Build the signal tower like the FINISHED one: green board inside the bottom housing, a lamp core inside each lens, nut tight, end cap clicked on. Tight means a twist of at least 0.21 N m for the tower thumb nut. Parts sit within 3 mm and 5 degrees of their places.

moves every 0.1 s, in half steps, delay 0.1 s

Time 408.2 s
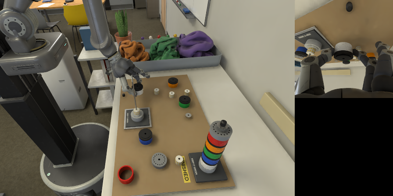C541 R475629420547587484533500594049t500462676i530600674m500534678r470602674e427475447

R494402464
R492402465502500499500
R491402465502500499500
R486402465502500499500
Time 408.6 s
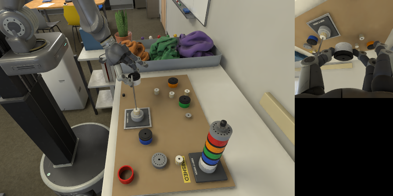C541 R473604411548587485533498594049t500462676i530596676m500534678r470602674e398456435

R487404462502500499500
R492410456502502499500
R501420447502502499500
R510432440
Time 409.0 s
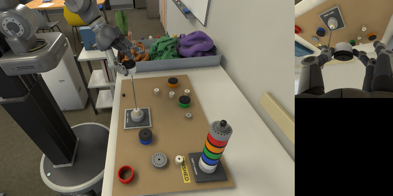C541 R471584401549586487534496594049t500462676i530596676m500534678r470602674e375450428

R516456440502500499500
R518484439
R516508446
R510526465
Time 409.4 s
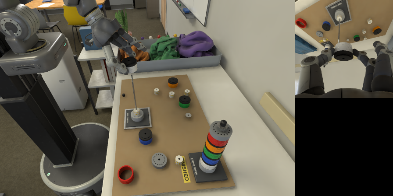C541 R474578390549586488534494594049t500462676i530596676m500534678r470602674e374450427

R503536484
R501536496
R497530499
R498516501
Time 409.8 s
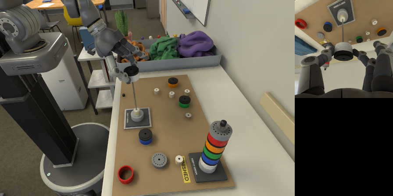C541 R475586386548587487534495594049t500462676i530596676m500534678r470601674e383452425

hold
hold
hold
hold
R500502500
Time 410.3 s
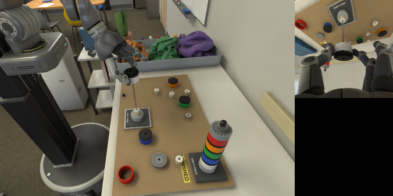C541 R475587387549586487534495594049t500462676i530596676m500534678r470601674e384452424

R500504500
R499508498
R500508500
R498510501e503502484
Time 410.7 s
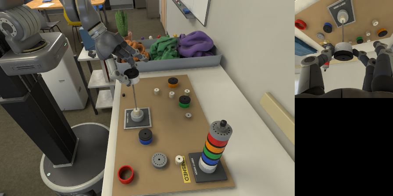C541 R475588386549586487534495594049t500462676i530596676m500534678r470601674e385452424

R498510501e505502484
R499506498502500499500
R501502502
hold
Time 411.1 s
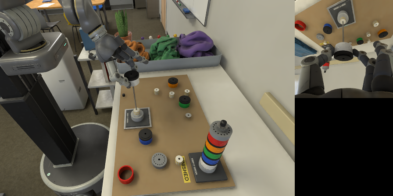C541 R475590386549586488534494594049t500462676i530596676m500534678r470601674e386453421

hold
R500504500
R500508500
R499508498
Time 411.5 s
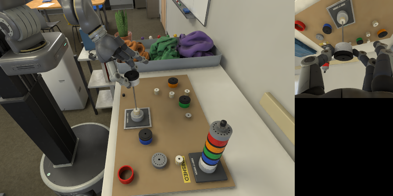C541 R475591386549586488533494594049t500462676i530596676m500534678r470601674e387453420

R500508500
R500512500e502504480
R499512498e498504469
R499508496e493504466
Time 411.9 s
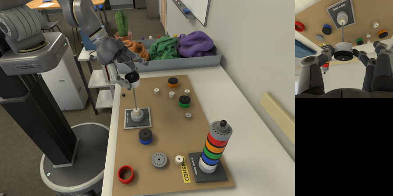C541 R475593387549586488533494594049t500462676i530596676m500534678r470601674e388453418

R497508499e494502462
R496514501499500503500e494506456
R498514501e492510450
R503508501e487510447
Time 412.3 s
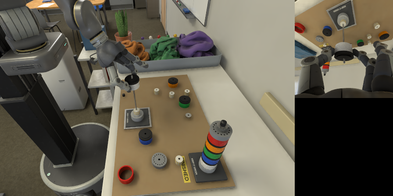C541 R475595386548587487534495594049t500462676i530596676m500534678r470601674e386455409

R503504501501500497500e487510456
R502506499e493510466
R500510500
R501514502
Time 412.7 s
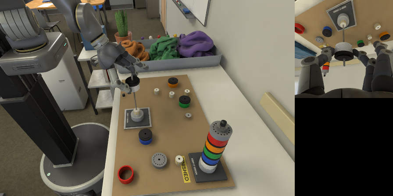C541 R475597386548587487534495594049t500462676i530596676m500534678r470601674e384457399

R501538502496498501500e520528447
R502564499492500503500e540546424
R505578503494500502500e552560415
R503584501e551570413
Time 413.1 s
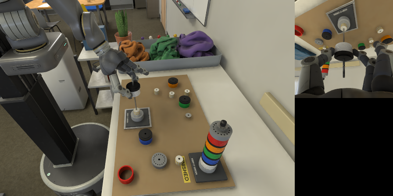C541 R475606386548587485533498594049t500462676i530596676m500534678r470601674e389463388

R498586501e544582411
R496586501e539590415
R498580501e535584429
R500568500t500511498i500499500m500484496r500505497e529574448
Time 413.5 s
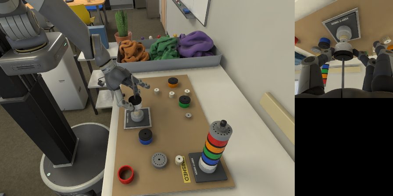C541 R475625386547587485533499594049t500462676i530596676m500534678r470601674e400481369

R499546503t500504499m500494499r500502499e518552466
R496526501t500499500i500501500m500501500r500501500e509530482
R497510499t500498500i500501500m500502500r500499500e504512492
Rt500496500m500503500e499502498
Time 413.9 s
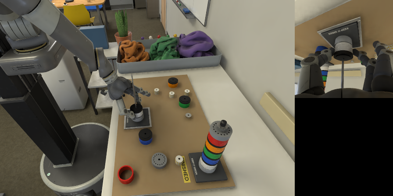C541 R475636387548587484533499594051t500461676i530595676m500535678r470603674e404493361

Rt500495500m500503500r500498501
Rt500493500i500514492m500507500r500510494
Rt500496500i500520488r500516489
Rt500498500i500521487m500504499r500518488
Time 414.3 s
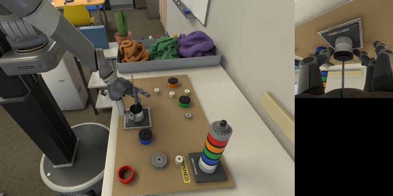C541 R475636386547587485533499594059t500457676i530598675m500539678r470602674e404493360

R498498501i500516489r500513490
R481490506i500510492r500510492
R461478511i500507494r500506494
R454454502499496503500r500504496e455444523
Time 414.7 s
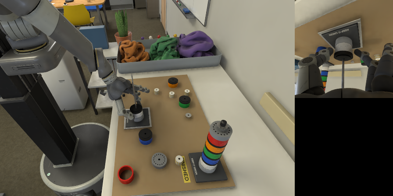C541 R472635387547587485533499594065t500455676i530621660m500543678r470622660e402490361

R454432490500490506500i500504496e434414549
R462426487500488506500e431406565
R472428490502488506500e442412580
R479434492503488508500i500503497e458418594
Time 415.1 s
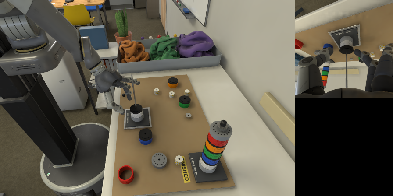C541 R464622386546588487528500596065t500455676i530622660m500543678r470624657e390476370

R485450499500488506500
R494466506499490504500i500503497
R499474509501492504500
R499476509502494506500
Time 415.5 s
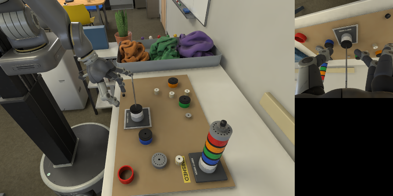C541 R460610386543590491519501598065t500455676i530620661m500543678r470624657e384460390

R497476509500492506500i500503497
R497474511499492504500
R497474509501492504500i500503497
R501478515501492504500t500508500i500506495m500492500
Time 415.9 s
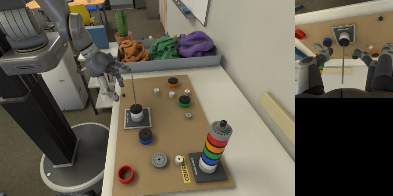C541 R460605388540591494513501599065t500455676i530619662m500543678r470624657e385455406

R508486525499492504500t500512500m500489500
R513492532499492504500t500512500m500488500
R513492534499492504500t500502500i500503497m500497500
R513492534500490506500t500506499i500499501m500491498r500497503
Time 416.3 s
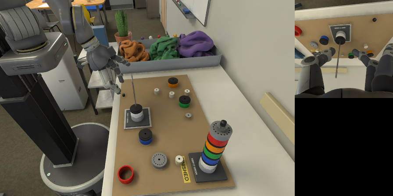C541 R461602394538593497506501600045t500464676i530624658m500533678r470624657e387453416

R515492537502490506500t500501500i500501499m500499500r500501500e505500515
R527502556500488506500t500507499i500500499m500492499r500498502e517504507
R544514576501484508500t500501500i500503497m500501501r500501499e541510510
R557526584501480510500t500503500i500502498m500496500r500499500e565520510
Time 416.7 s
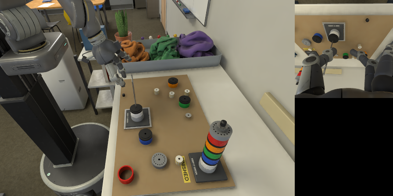C541 R466601405533594500497501600037t500468675i530621660m500528677r470623658e392454419

R563538580501480508500t500500501i500505496m500503501r500502498
R563548568502482499500m500502501
R562558559505482490500i500504496
R564566546505482484500
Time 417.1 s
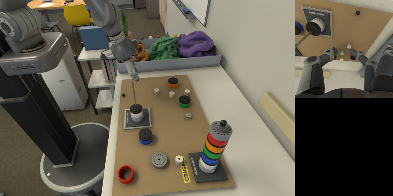C541 R480611422530595506482500598038t500468676i530624658m500529678r470625657e409462418

R565570537506484479500i500501499
R564574529505484477500
R562576522506484479500
R549562513505488484500
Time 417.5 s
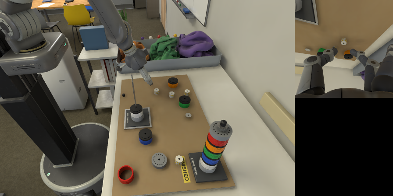C541 R494627431541590513470500595038t500468676i530625656m500530678r470625656e427478405

R534542506504494486500
R517520501501496491500
R505506496
R501500497
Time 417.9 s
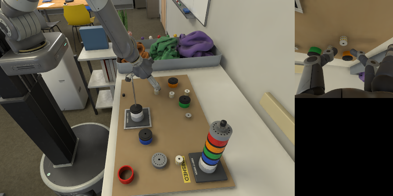C541 R500635432546587517465500594038t500468676i530625656m500530678r470625656e432485400

hold
hold
R500514500
R500530500
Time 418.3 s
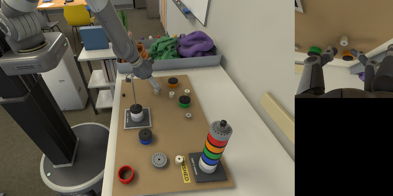C541 R501635432547587517465500594038t500468676i530625656m500530678r470625656e433486399

R500536500
R499532498t500503500m500497500
R497526499t500504499i500498502m500494499r500498502
R499520498t500503500i500499500m500497500r500500501
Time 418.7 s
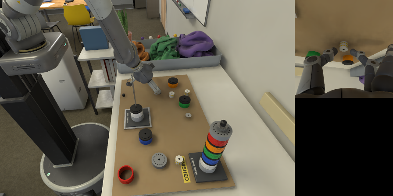C541 R501643432547587517465500594036t500469676i530625656m500529678r470625656e437492398

R502512499t500505498i500498502m500493498r500498502
R500504500t500501500i500501499m500501500r500501500
hold
Rt500503501m500498501r500502498
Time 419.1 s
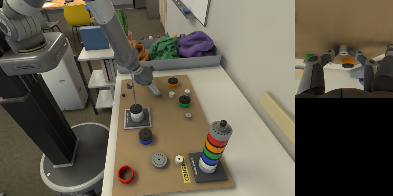C541 R501645432547587517465500594029t500472675i530625657m500524677r470623658e438494397

hold
Rt500504500
Rt500502500m500499500
Rt500505498i500501499m500493497r500498502
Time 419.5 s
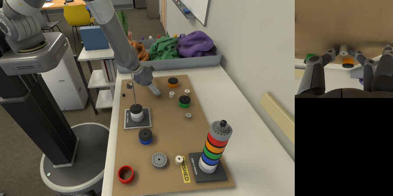C541 R501645432547587517465500594026t500474676i530622659m500524678r470625657e438494397

Rt500509497i500497502m500485495r500493506
Rt500513495i500493505m500479492
Ri500492506r500493506
Rt500513496i500494504r500492506
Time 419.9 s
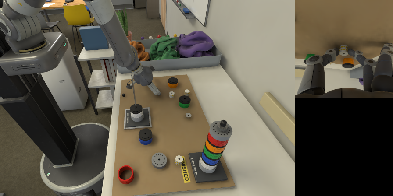C541 R501645432547587517465500594023t500476675i530614666m500521677r470619662e438494397

Ri500497502r500492506
Rt500513496i500498502r500492506
R501498497r500492505e497500492
R499480498i500499501r500492505
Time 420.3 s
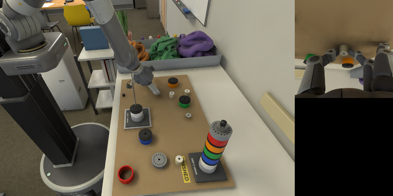C541 R501644432547587518465500594022t500476675i530610669m500522677r470611668e437494396

R497460497500502500500
R485438486500510500500i500499501r500494503
R472422472502518499500
R468410460502520499500
